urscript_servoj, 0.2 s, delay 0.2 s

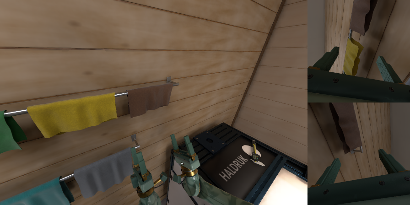R joints 14 37 -47 97 -108 -82 89, 439 -203 1216, 55 18 82, -77 -26 58, 90. L joints 18 -6 -56 69 -104 -104 51, 417 -5 1194, 55 18 82, 78 26 -58, 90. Torso joints 498. Base. Head -11 26. Camera 115 -19 1568, 88 -18 -44, -20 -98 0
servoj([0.2427, 0.6488, -0.8258, 1.6857, -1.8855, -1.4267, 1.5546]) # right
rq_move(46) # right
servoj([0.3170, -0.1042, -0.9815, 1.1971, -1.8085, -1.8136, 0.8830]) # left
rq_move(46) # left
set_torso([0.498])
set_base([0.000, 0.000, 0.0000])
set_head([-0.2003, 0.4505])

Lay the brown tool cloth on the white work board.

servoj([0.3011, 0.6198, -0.8274, 1.6274, -1.8862, -1.3993, 1.5709]) # right
rq_move(82) # right
servoj([0.4169, -0.1054, -1.0749, 1.1299, -1.6521, -1.8893, 0.8879]) # left
rq_move(82) # left
